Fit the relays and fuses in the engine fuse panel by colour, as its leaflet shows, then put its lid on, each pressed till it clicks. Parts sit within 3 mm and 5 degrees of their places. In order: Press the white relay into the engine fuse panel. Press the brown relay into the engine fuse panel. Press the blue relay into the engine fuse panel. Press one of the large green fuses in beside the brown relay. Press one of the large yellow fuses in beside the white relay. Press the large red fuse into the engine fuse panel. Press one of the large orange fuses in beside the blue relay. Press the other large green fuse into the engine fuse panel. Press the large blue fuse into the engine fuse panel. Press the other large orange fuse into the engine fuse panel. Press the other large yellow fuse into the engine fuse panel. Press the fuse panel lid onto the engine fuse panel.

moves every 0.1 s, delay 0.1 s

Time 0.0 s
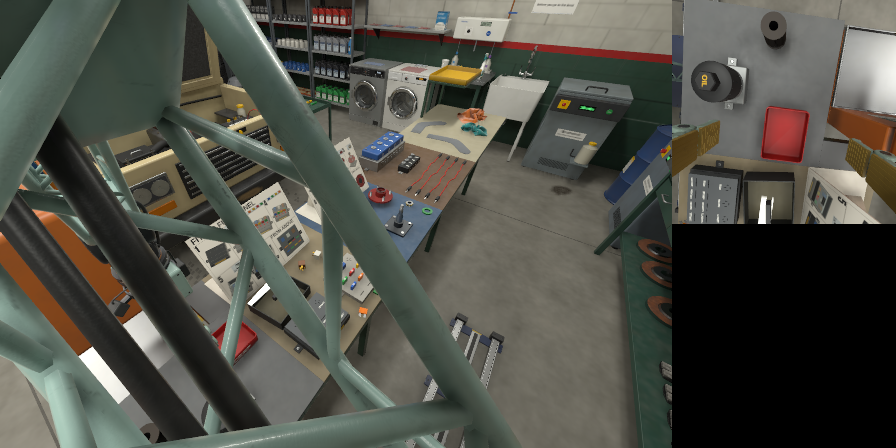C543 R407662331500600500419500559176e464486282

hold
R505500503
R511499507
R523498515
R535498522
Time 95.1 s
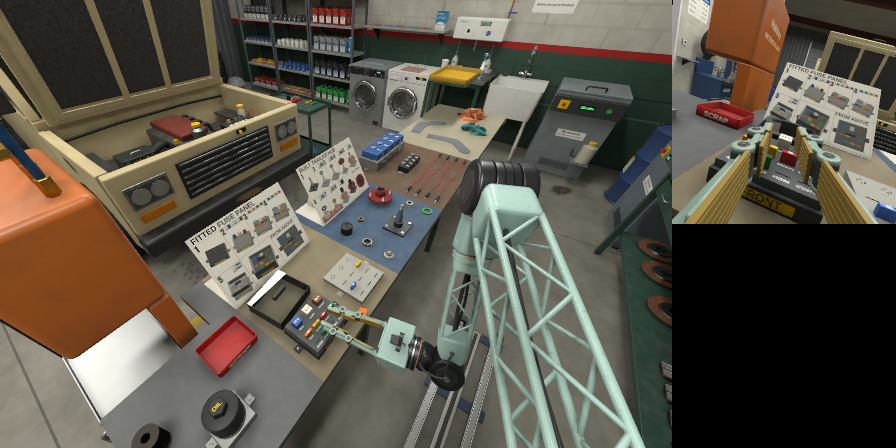C543 R497693355408508539537482591032e583581365

R510496521503478481500
R509496521502479480500
R508497521500479478500
R509499522498479474500
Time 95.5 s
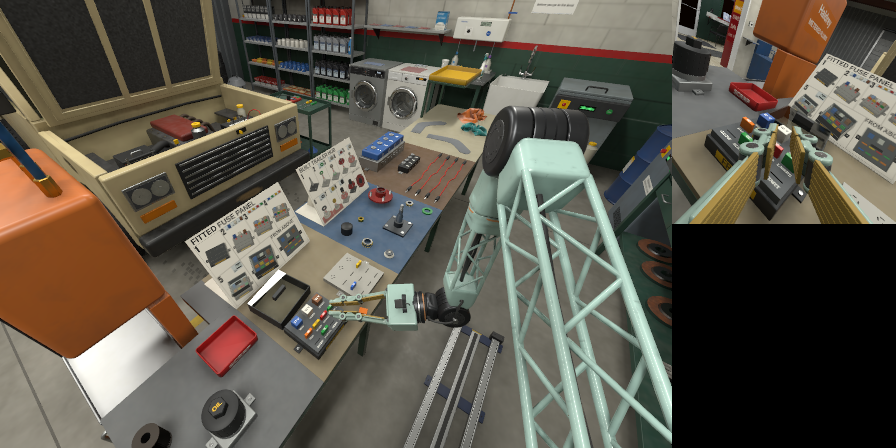C543 R501692364405529509501472596021e583552359

R509500522497481472500
R508500522498483471500
R508502521499485470500
R508503520501487470500
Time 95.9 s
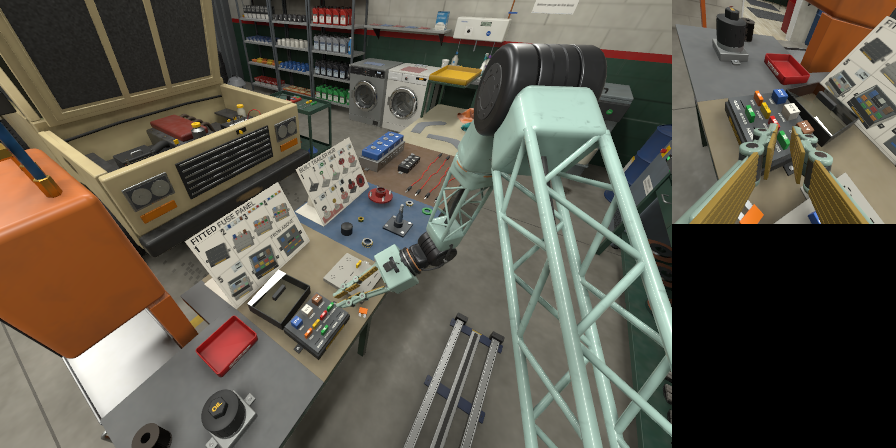C543 R505692373423561483466482592021e569530352

R507503519503489472500
R507504519505489473500
R508506520508488474500
R508507521511487475500
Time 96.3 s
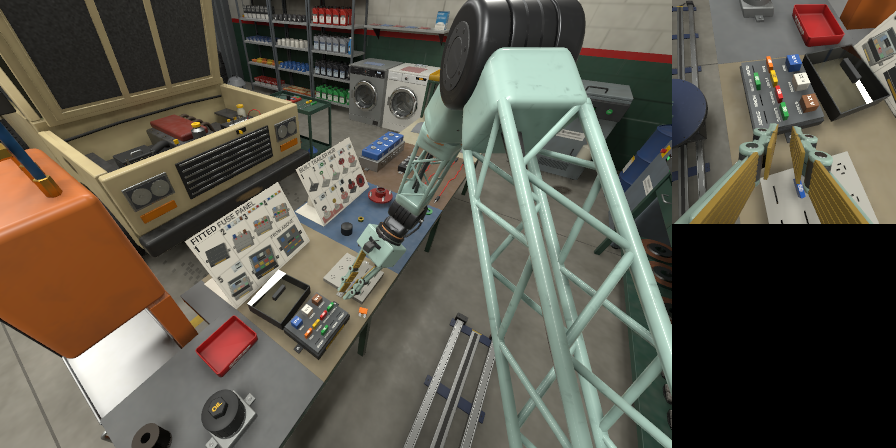C543 R509693382454586476446494584021e551518346

R508508521513486476500
R509509522514485478500
R508510521514485482500
R507508517513486485500
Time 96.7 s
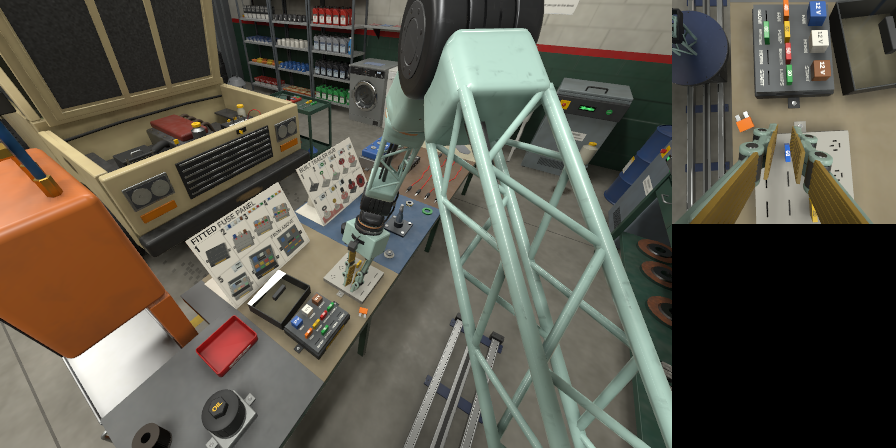C543 R514697392485598487429498570021e535513342

R504506512511489489500
R502505507508493492500
R502504502504496495500
R501502499502498497500
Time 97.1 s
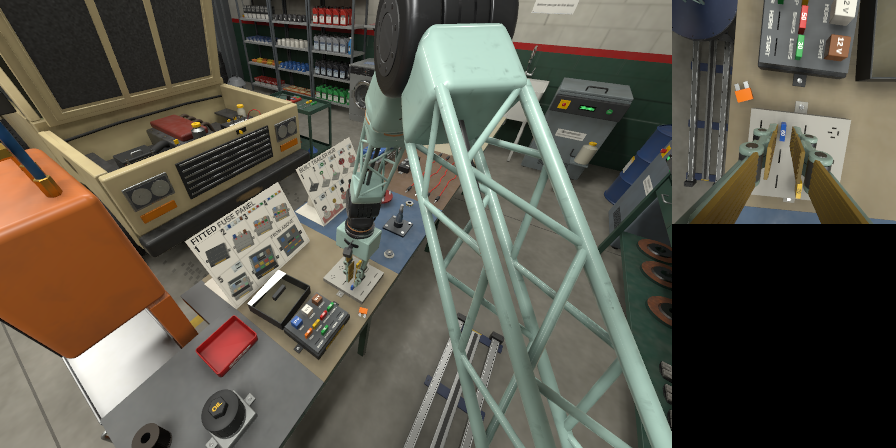C543 R515699397498600499420499560021e527512341

hold
hold
hold
hold
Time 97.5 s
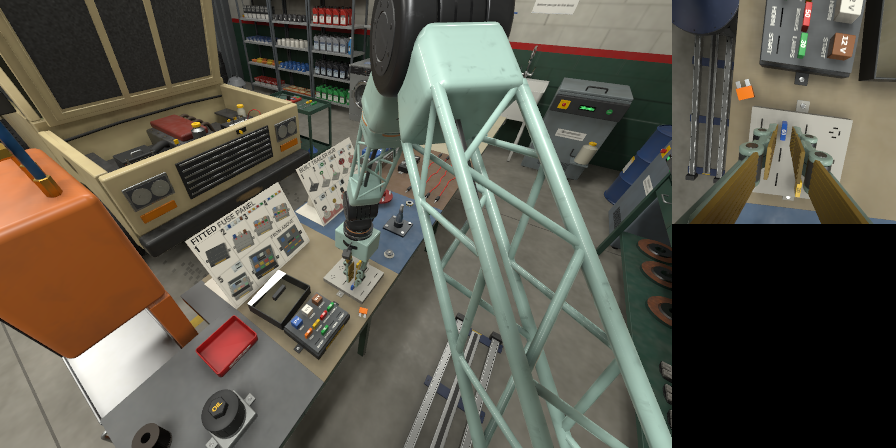C543 R516699397500600500419500559021e526511340

hold
R500501499
hold
hold
hold
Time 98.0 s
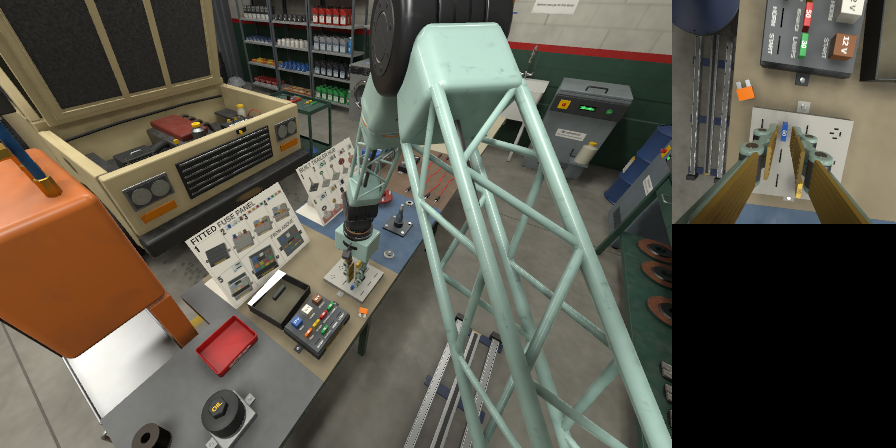C543 R516699397500600500419500559021e526511340

R499505500
R499510501
R500514501
R500514500500499500500
R500512500
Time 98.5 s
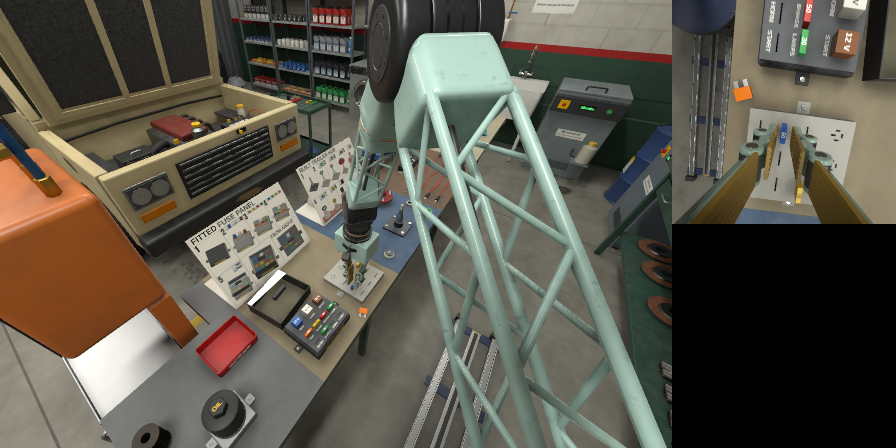C543 R515703397500600500419500559021e525514342

R500508501
hold
R500500500
hold
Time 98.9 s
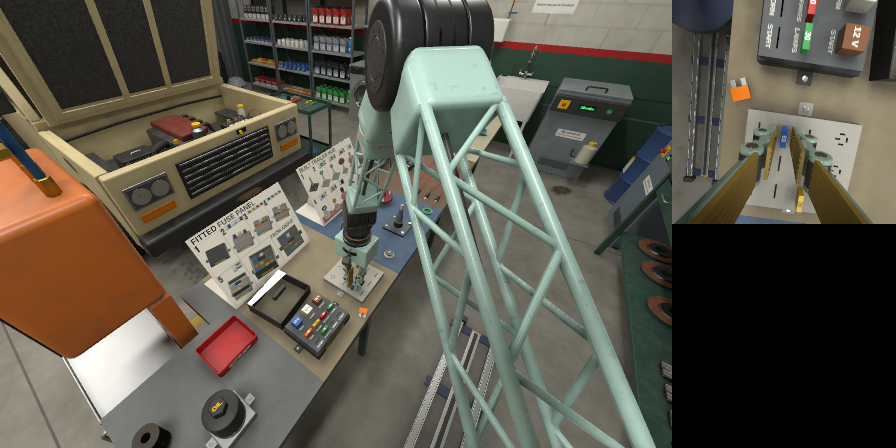C543 R515706397500600500419500558021e525517344

R500500500500500500479
hold
hold
hold
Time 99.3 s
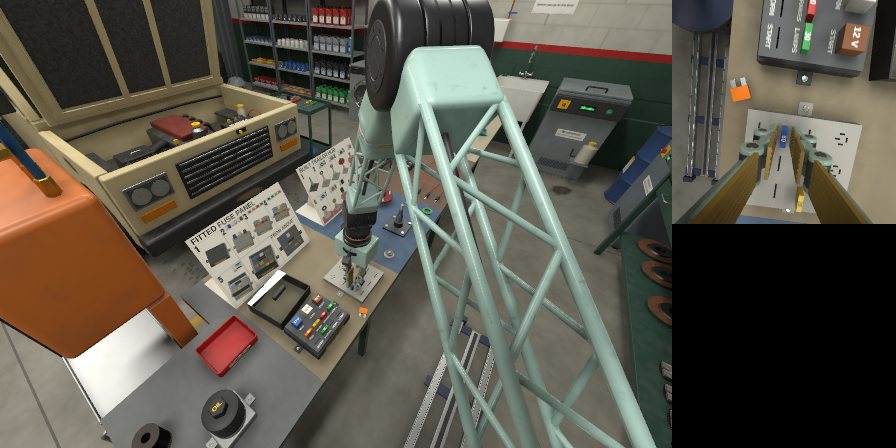C543 R515706397500600500419500558016e525517344

hold
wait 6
R500499501
hold
hold
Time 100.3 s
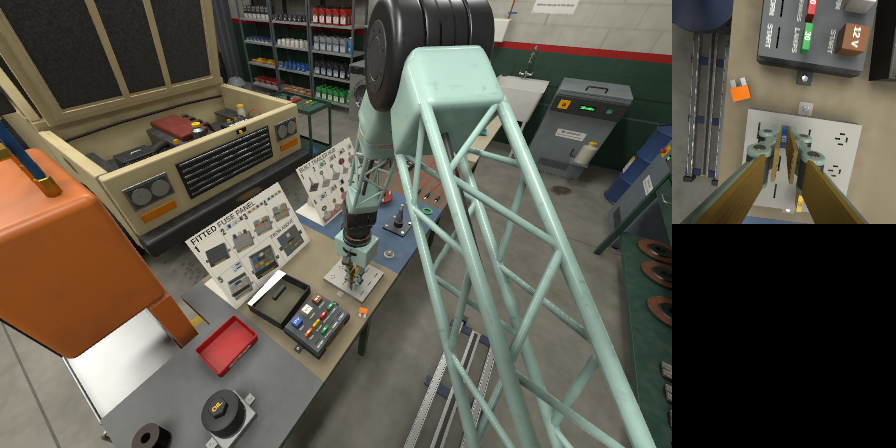C543 R515706397500600500419500558008e525517344

hold
R500495500
R500489500
R499483498
R496481494
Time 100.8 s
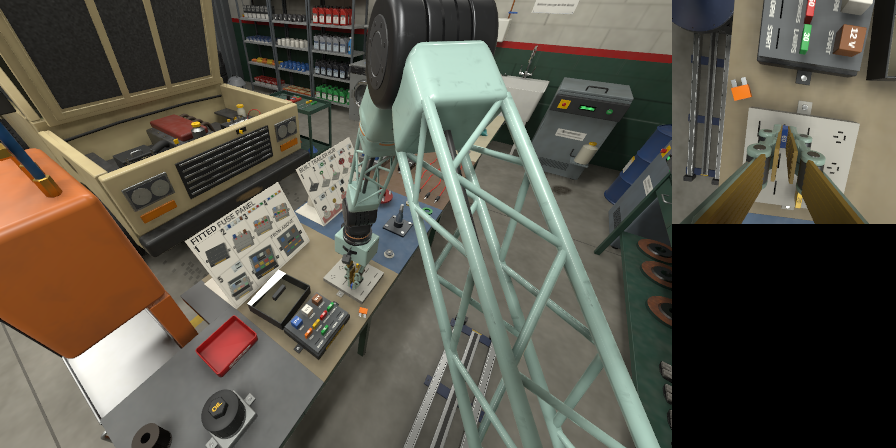C543 R515704397500600500419500558008e525515343

R489482481
R482483467
R475484455
R471484449
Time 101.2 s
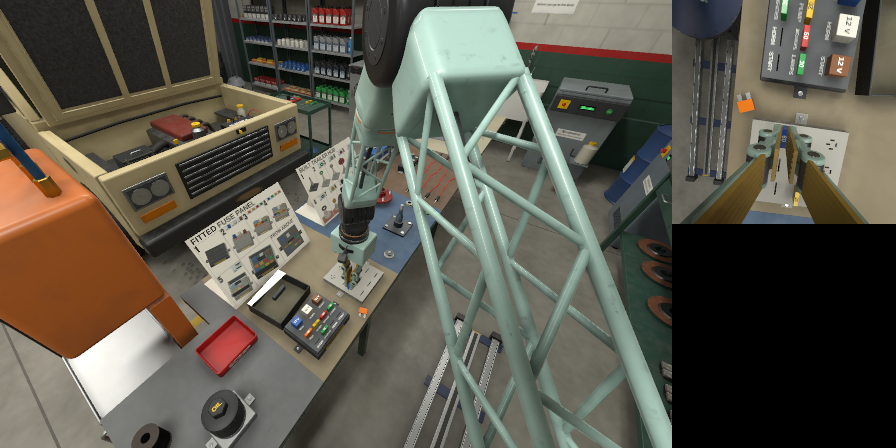C543 R511696390500600501419499558008e522507336

R470486446
R470489446
R469492446
R470494447
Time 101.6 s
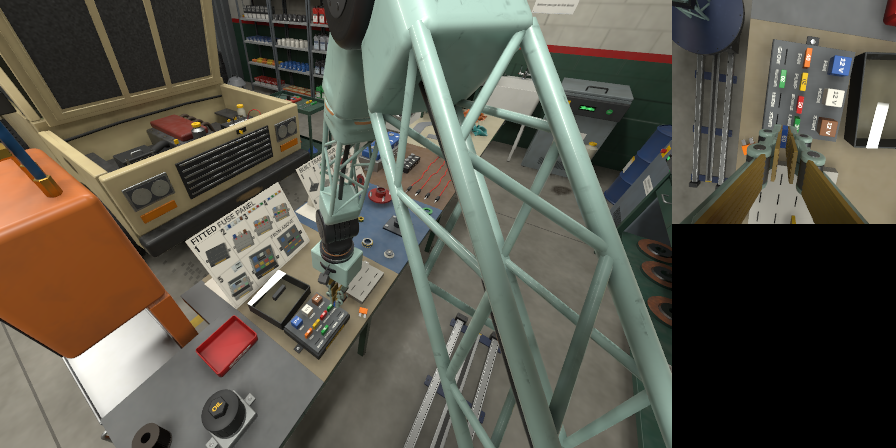C543 R498690367500600502419499558008e512496324

R473498452
R477502459
R485512474
R493520487
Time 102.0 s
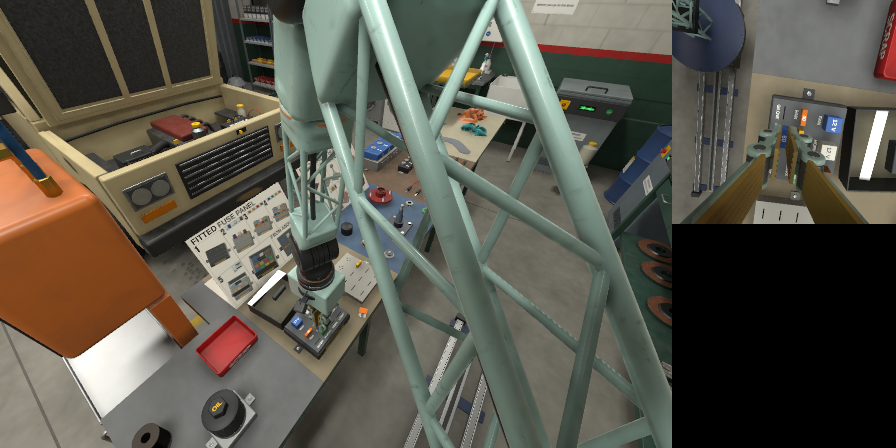C543 R487689347501600502419499558008e500491315

R498520497498501501500
R500513499
R501505500
hold
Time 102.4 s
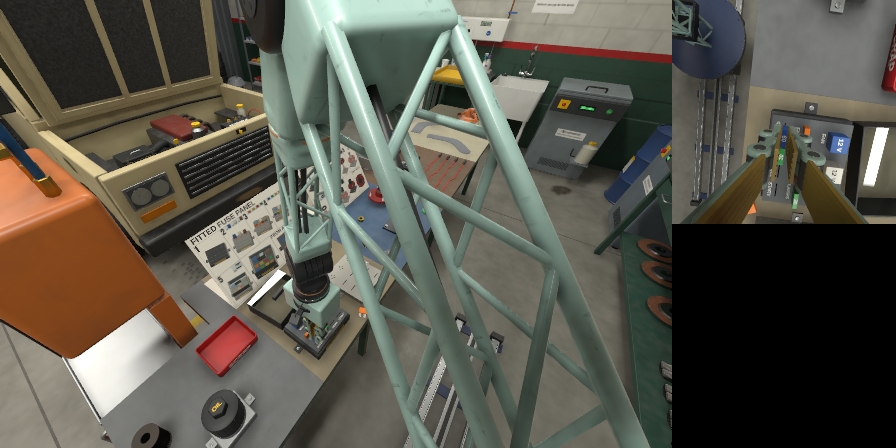C543 R485696343500600500419500559008e496497319

hold
hold
R499502501
R498503501
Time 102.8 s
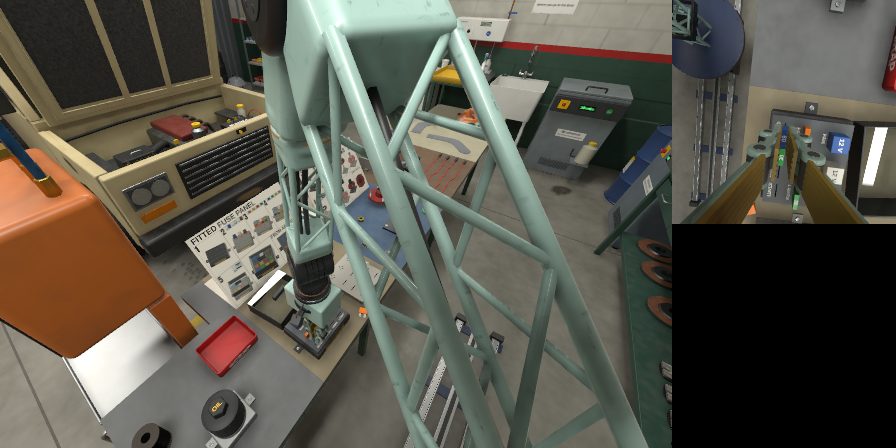C543 R485696343500600500419500559008e497497319

R499504500
R500504500
R500504500
R500504500
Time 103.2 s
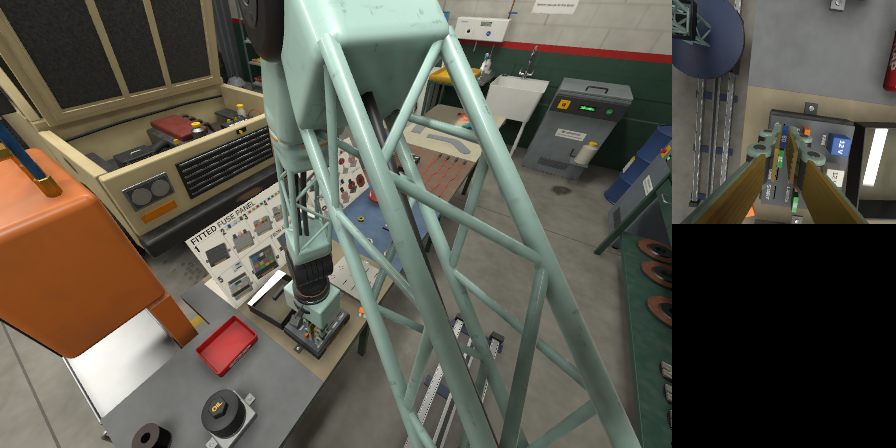C543 R485698343500600500419500559008e496498320

hold
R500501500501500500500
hold
hold
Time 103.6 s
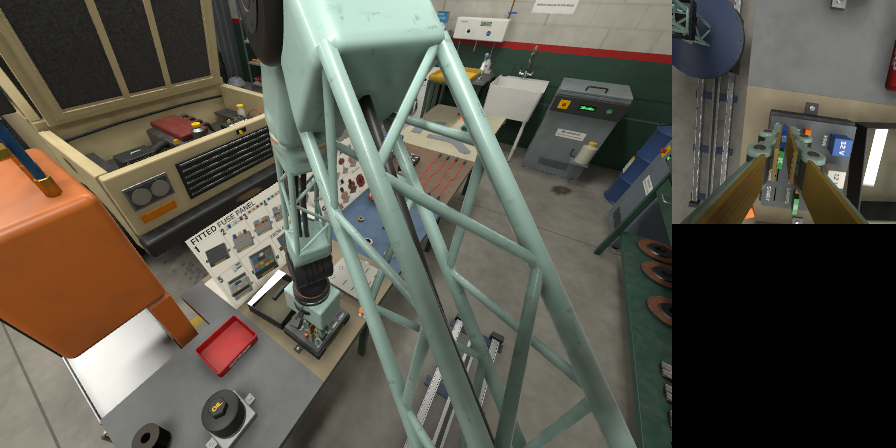C543 R485699343500600500419500559008e496499320

R500504500
R500508500
R500511500
R500510500
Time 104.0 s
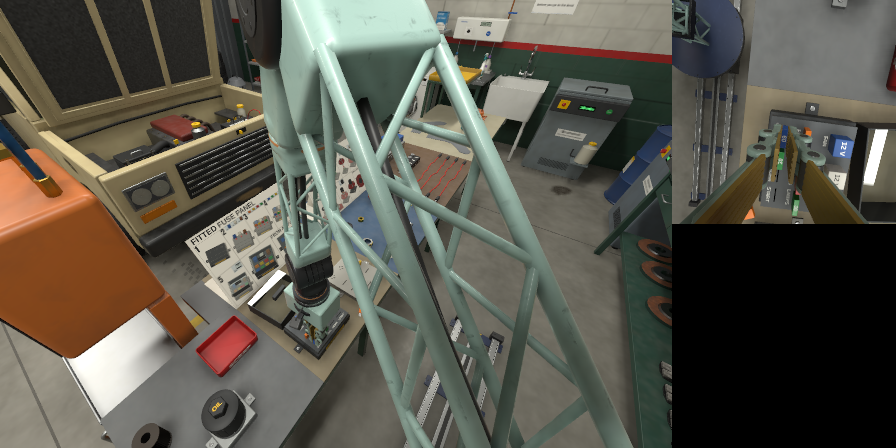C543 R485700343500600500419500559008e495500321

R500509500
hold
R500503500
R500501500
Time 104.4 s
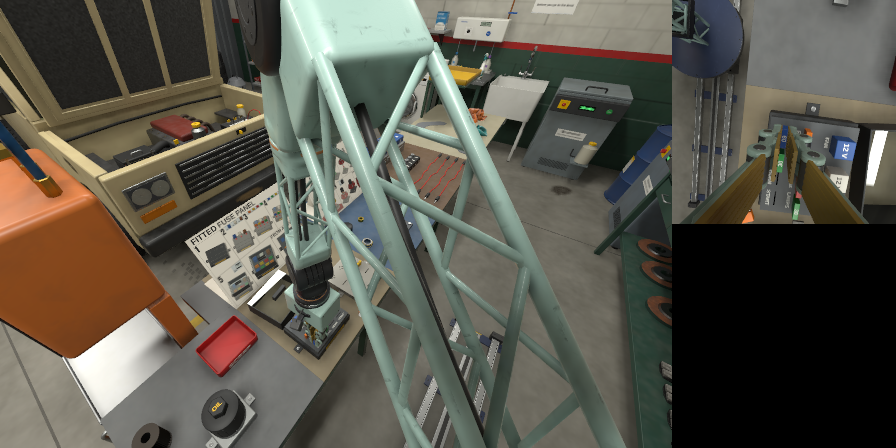C543 R485701343500600500419500559008e495501322

R500499500
R500497500
hold
hold
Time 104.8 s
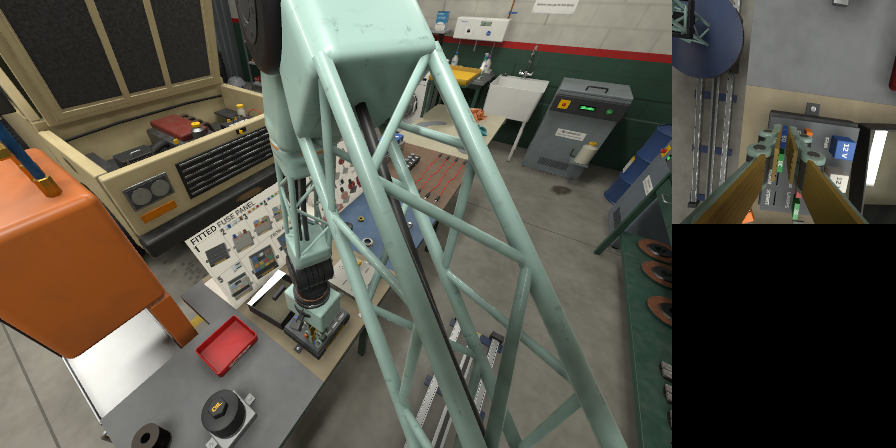C543 R485701343500600500419500559008e495501322

R499497500499500500510
R499497500499500500508
hold
R500498500
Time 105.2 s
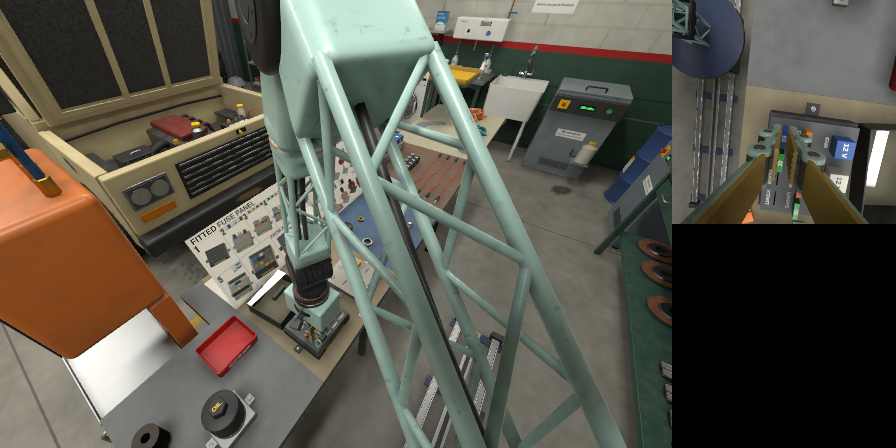C543 R485701343500600500419501559011e495501322

hold
hold
hold
hold
R501492500
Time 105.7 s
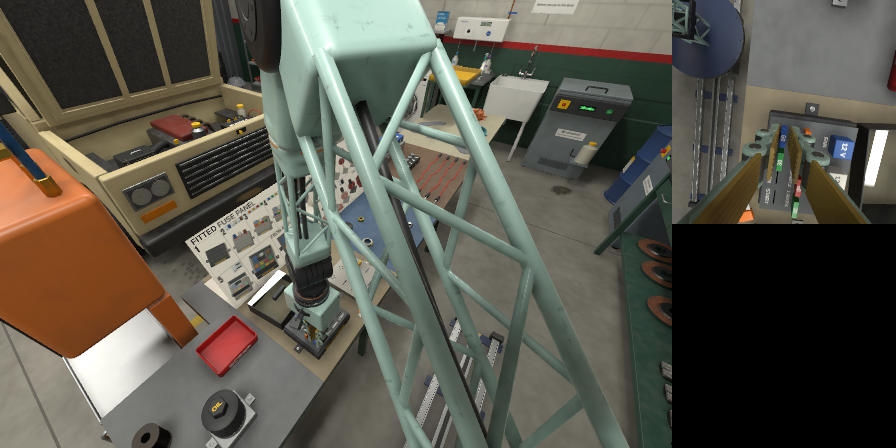C543 R485700343500600500419500559016e495500321

R502483501500497500500
R505481504500487500500
R509486508500475500500
R512491512500468500500
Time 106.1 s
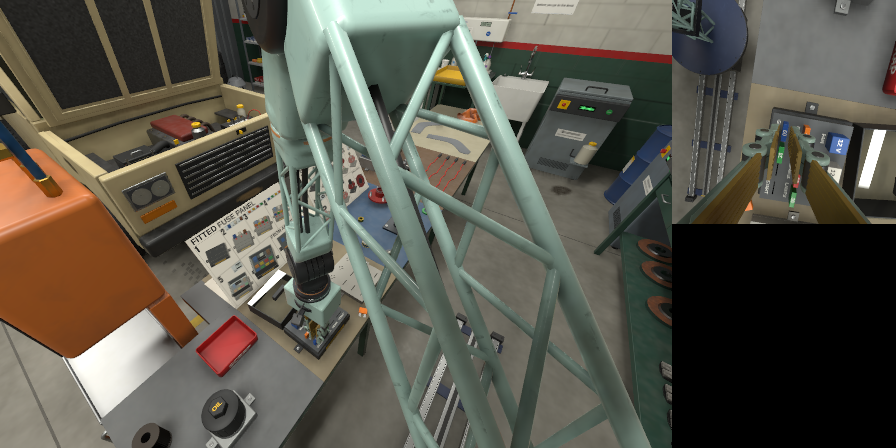C543 R486695344500600500414500552016e497496319

R514495512500464500500
R515498513500463499521
R515499513500463499500
R515499512500463500500
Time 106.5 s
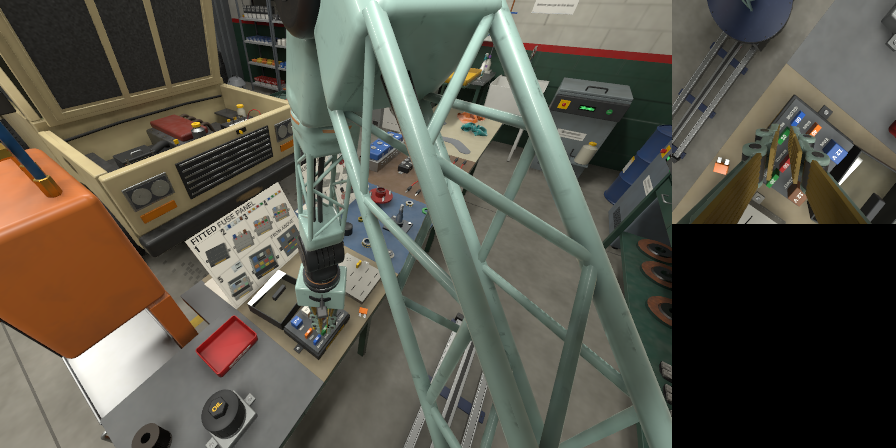C543 R491692349500600500400500502016e504494319

R515500512500462500500
R515501513500462499500
R515501513500463499500
R515502513500462500500
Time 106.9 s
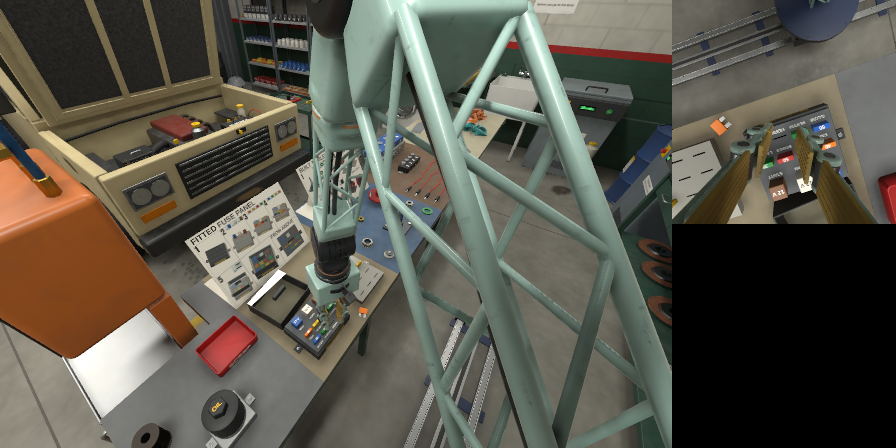C543 R498692355500600500414500448037e510494322

R515503513501462500500
R515503513501462500500
R514504512501463499500
R515505512501463499500
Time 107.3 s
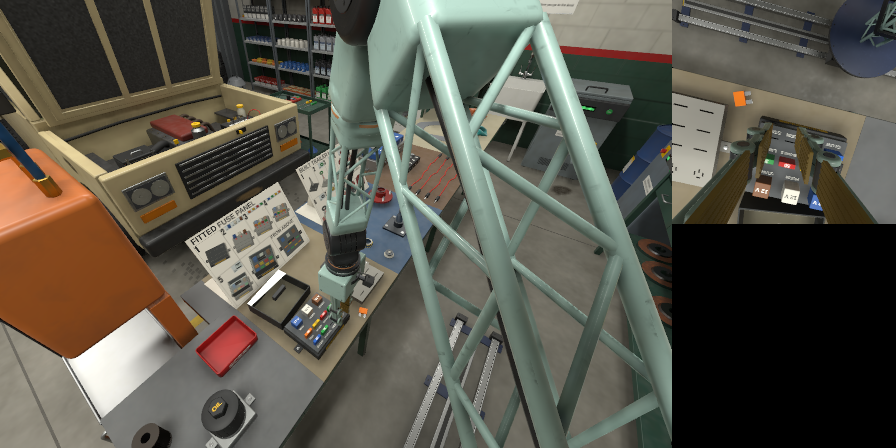C543 R504693360499600499457499410037e515496326

R515506513501462500500
R515506513500462500500
R516507513500463499500
R515508513501463499500
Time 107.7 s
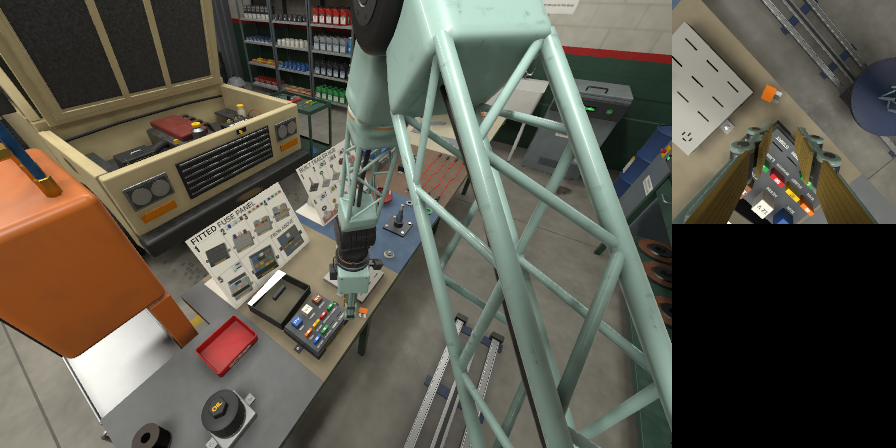C543 R511695366500600499512499401037e520499329

R515508513501462500500
R515509512501462500500
R514510512501463500500
R514510512501464500500
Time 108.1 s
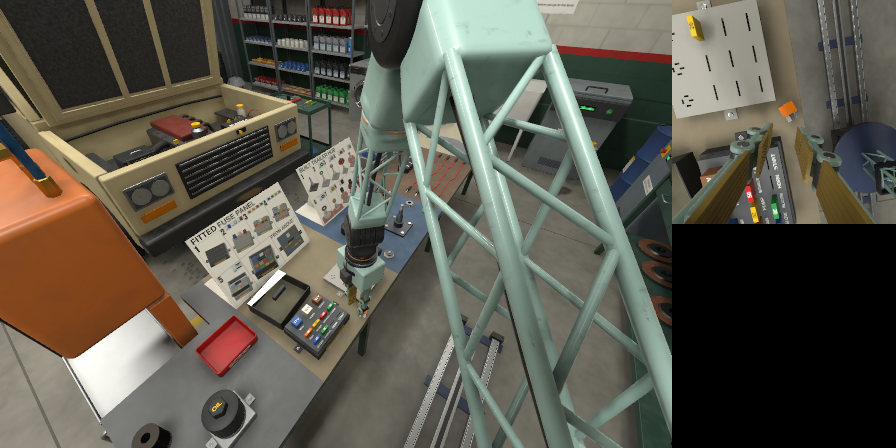C543 R517699371500600499564500423037e525503334

R514510512501466500500
R512510509501472499500
R509511507501479499500
R505510504501487500500
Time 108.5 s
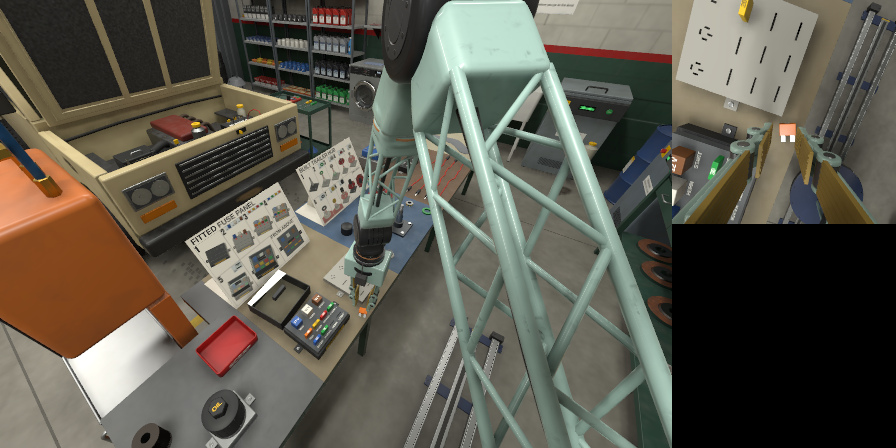C543 R523703376500600499593500463037e529507338

R502509502500495500500
R500506500
hold
R500500500501500500500
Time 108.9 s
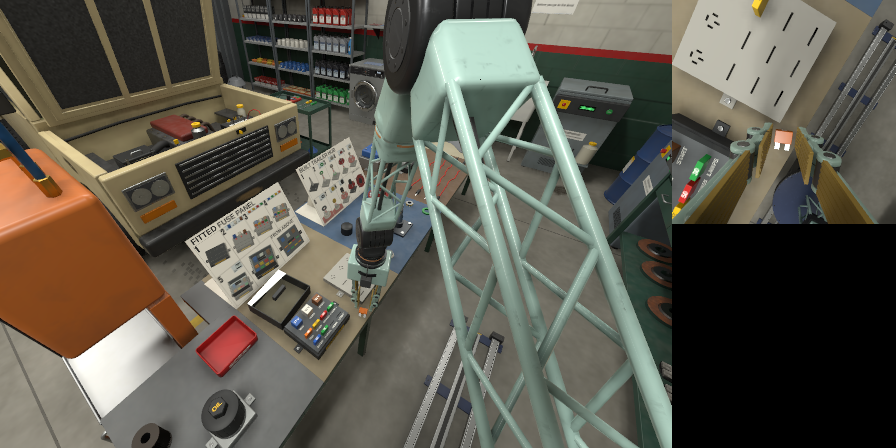C543 R524707377500600499597500474037e530511340

hold
hold
R501507500
R501513499
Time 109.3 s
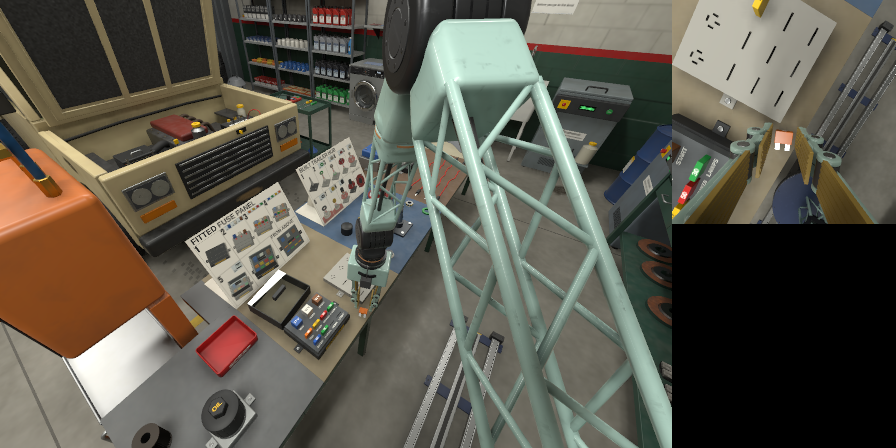C543 R524707377500600500597500475037e530511340

R500514500
R500509500
R500505500
hold
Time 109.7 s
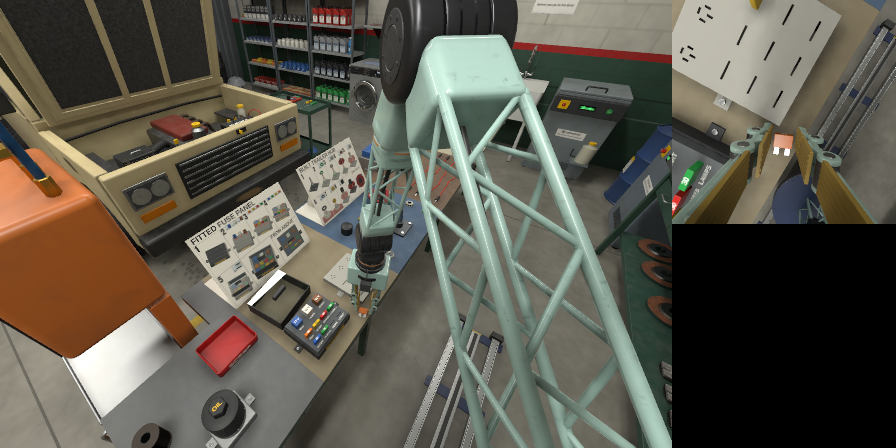C543 R524712377500600500597500475037e529515343

R500500500
R500500500500500500463
R500500500
hold
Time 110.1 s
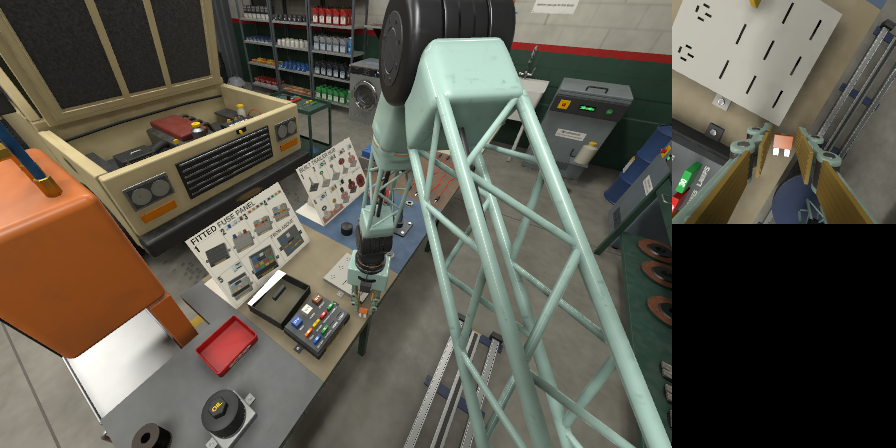C543 R524713377500600500597500475037e529515343

hold
hold
hold
R500492500
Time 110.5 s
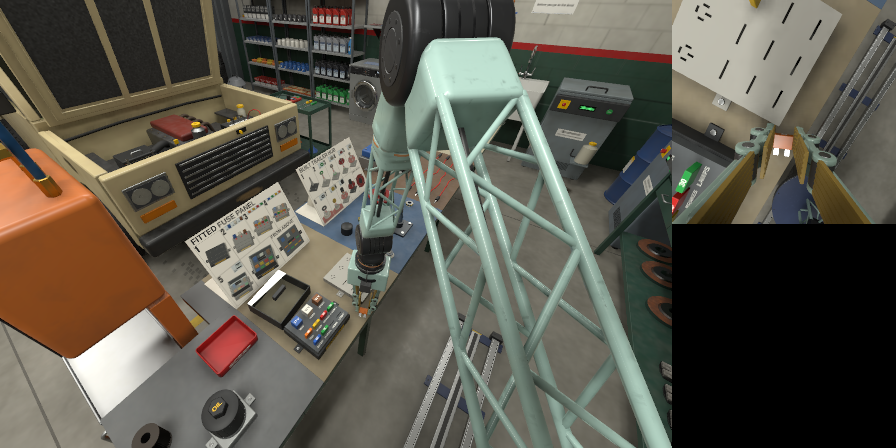C543 R524713377500600500597500475028e529515343

R500482500500502500500
R499473499498508500500
R498472498495516502500
R496481496491529504500
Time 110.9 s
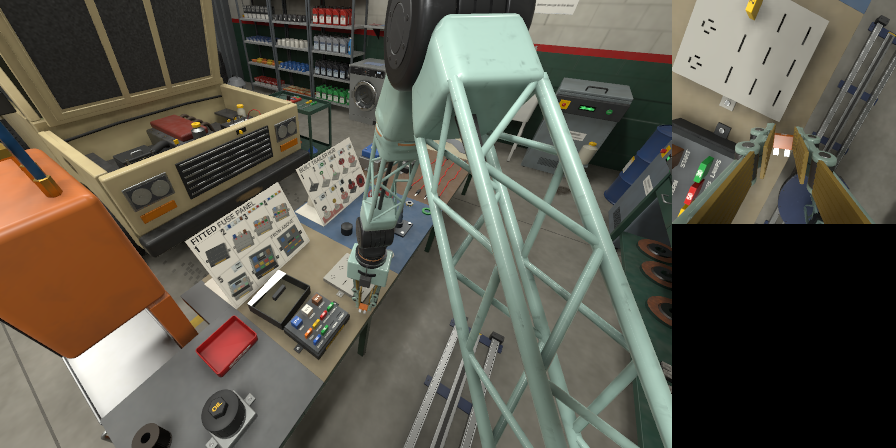C543 R524704377499600499594500466028e530510340

R495491496489539506500
R494497496487544507500
R494497495486546508500
R493497496485545509500
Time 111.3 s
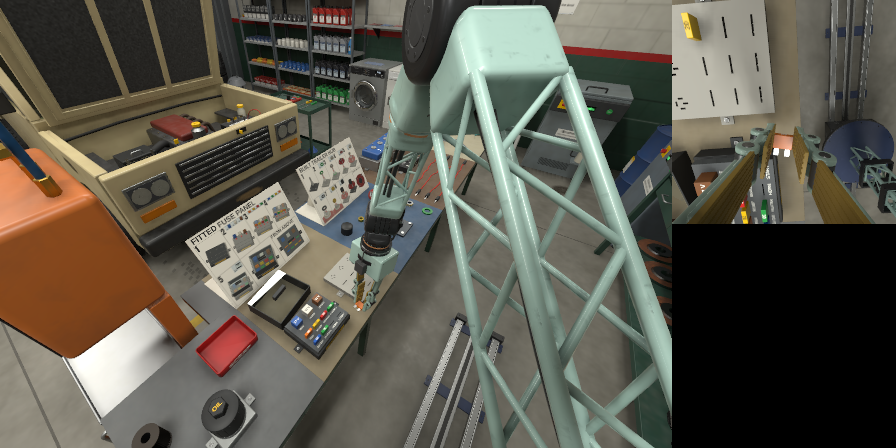C543 R522700375489598487560496420028e535508339

R493497496484545510500
R493497496482544511500
R493497494481543513500
R494497495479542514500
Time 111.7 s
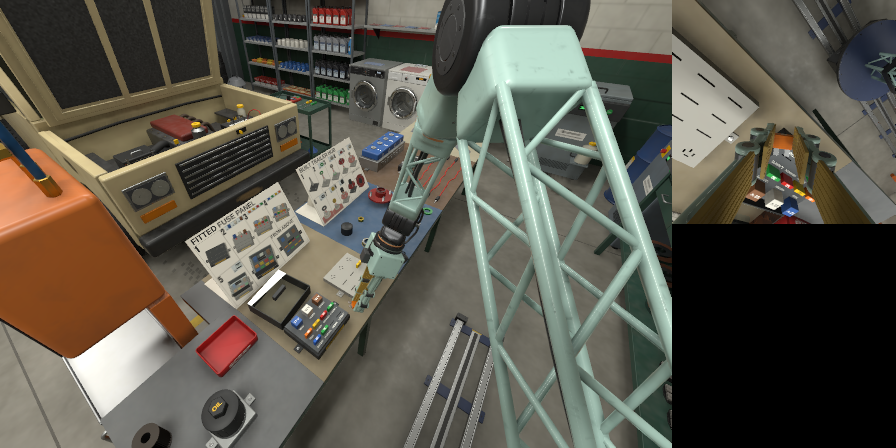C543 R519699373466592479501477403028e546512343

R494497496478542515500
R494497496477541517500
R493497496476540519500
R494497496475538520500
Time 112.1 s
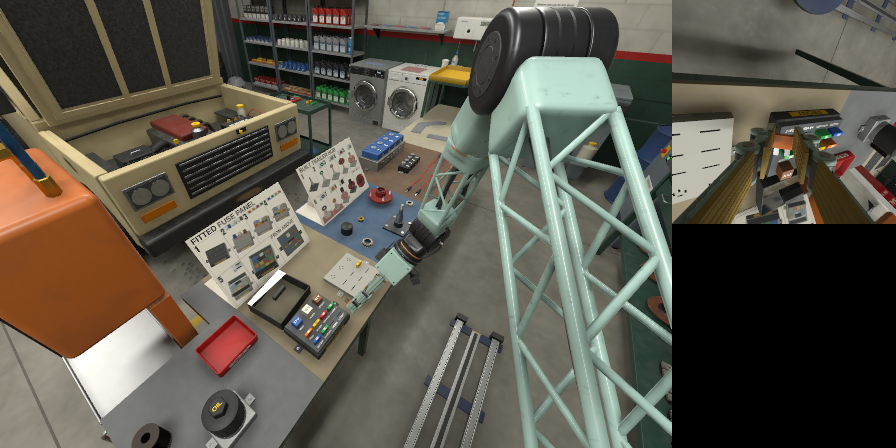C543 R516697370437576481455445430028e562520347

R494497496474537520500
R494497496472536521500
R494498495472535522500
R494498496470533522500
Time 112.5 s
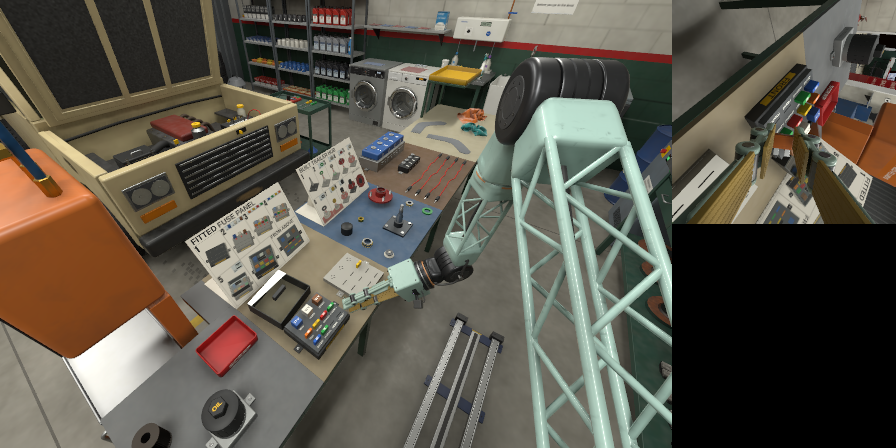C543 R512696368414551496450415486028e579534352

R495498496469531522500
R494498496468529523500
R495499496467528524500
R495499496466525525500
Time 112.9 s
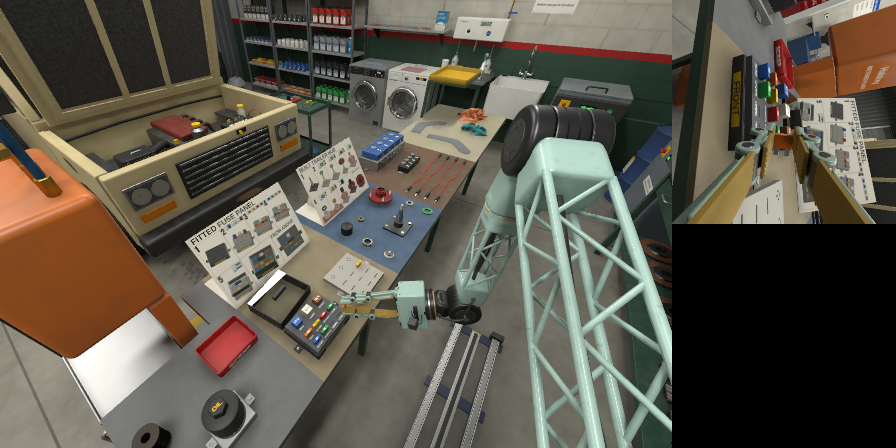C543 R510695367406527519484412545028e590551357

R495499495466523527500
R495500496466521528500
R495500496467520528500
R495500496469517526500
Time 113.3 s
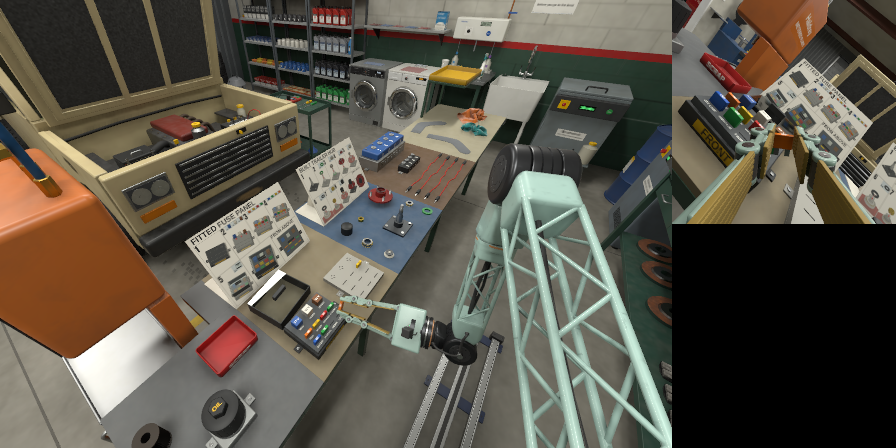C543 R507694365409509541531449580028e593571361

R496501497473515523500
R497505498480511519500
R498511498486508514500
R499512499492505508500
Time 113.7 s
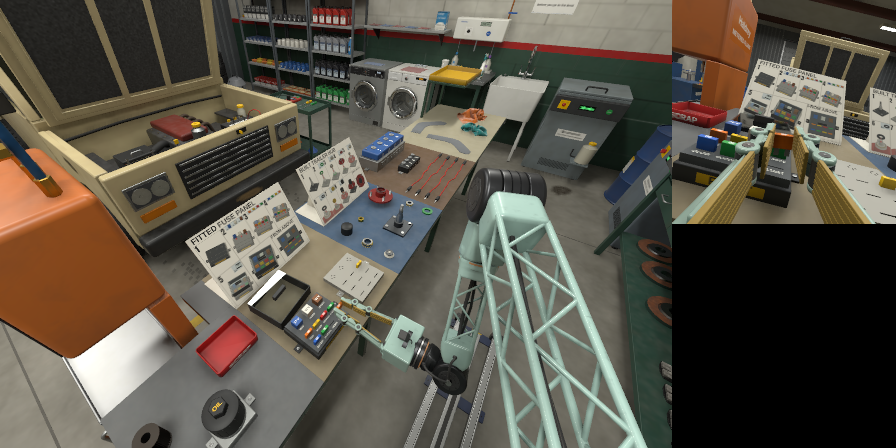C543 R506695364417501556556493583028e588585365

R500511499
R500507499
hold
hold
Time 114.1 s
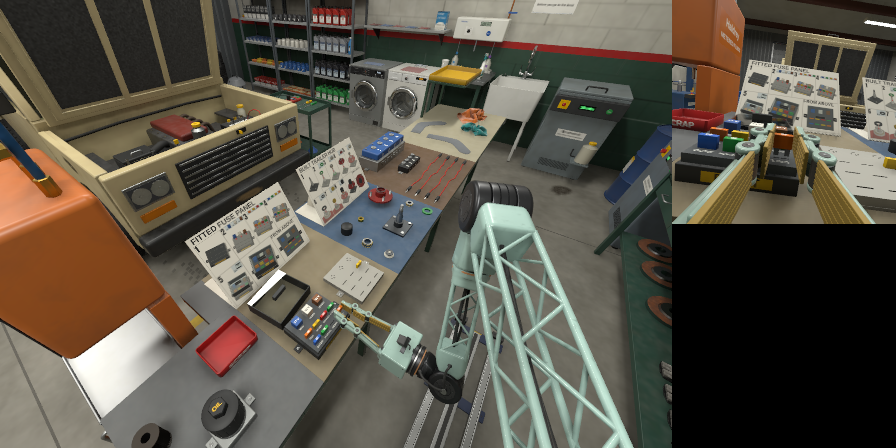C543 R506699363419500558558499581028e586594366

R500499500499500500500
hold
hold
R499502501
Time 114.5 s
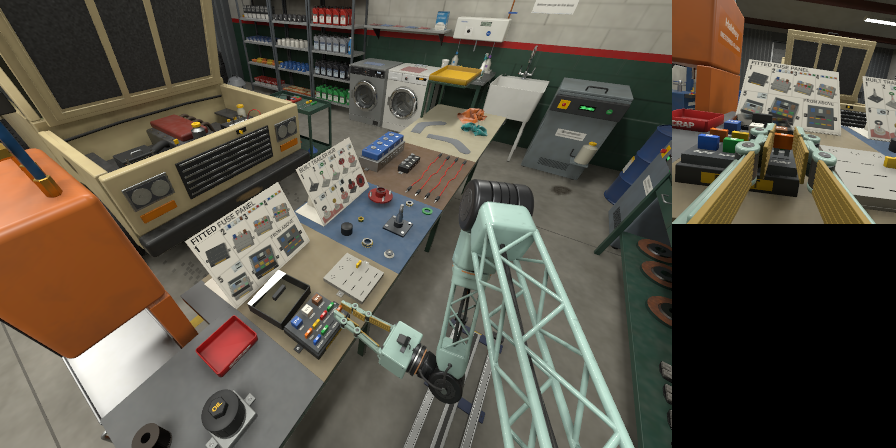C543 R506699363419500558558500581028e586593366

R499504501
R499504501
R500503500
R500503500
